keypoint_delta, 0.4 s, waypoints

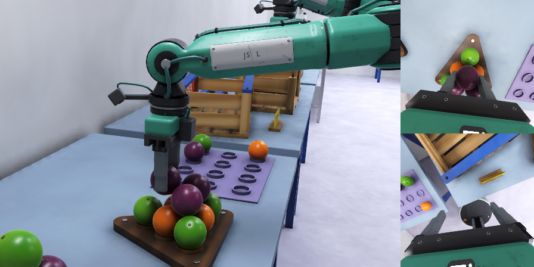R 258 149 1486, 0 100 0, 49 0 87, 110. L -46 302 784, 0 100 -1, 26 1 97, 52. Camera 415, 1 27 96, 100 -4 0

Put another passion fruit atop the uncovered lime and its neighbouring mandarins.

R500500500500500500500500500 L502519502498499496500499505
